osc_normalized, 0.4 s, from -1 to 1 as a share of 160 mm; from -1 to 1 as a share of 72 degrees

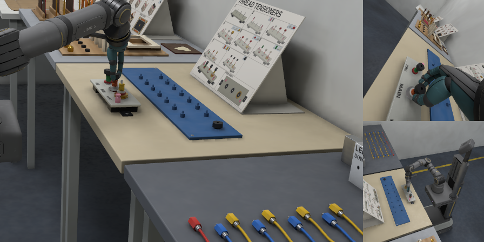R 426 1 70, 0 0 -100, 43 90 0, 26, tips 13 20 104, 20 59 105, 6 59 105. Base. Camera 35 -1536 470, 34 89 -31, 94 -33 8

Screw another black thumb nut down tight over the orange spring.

[0.000, 0.003, -0.010, 0.001, 0.004, 0.652, 0.35, 0.000, 0.000, 0.000, 0.000, 0.000, 0.000, 0.000, 0.000, 0.000, 0.000, 0.000, 0.000]
